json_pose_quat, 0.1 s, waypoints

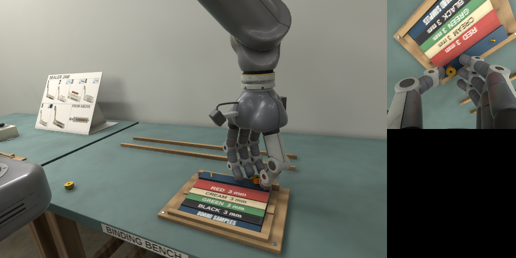R 354 -436 59, 0 0 -100, 71 71 0, 27, tips 0 -26 176, 30 24 178, 0 24 178, -30 24 178. Base. Camera -72 -487 302, 87 38 -31, 38 -92 -8
{"arm": {"position": [0.354, -0.436, 0.059], "rotation": [0.002, -0.382, -0.924, 0.002], "gripper": 0.027, "thumb": [0.000, -0.026, 0.176], "index": [0.030, 0.024, 0.178], "middle": [0.000, 0.024, 0.178], "ring": [-0.030, 0.024, 0.178]}, "base": [0.000, 0.000, 0.000]}

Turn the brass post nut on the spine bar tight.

{"arm": {"rotation": [0.001, -0.169, -0.986, 0.000], "gripper": 0.026, "thumb": [0.000, -0.024, 0.176], "index": [0.030, 0.022, 0.178], "middle": [0.000, 0.022, 0.178], "ring": [-0.030, 0.022, 0.178]}}
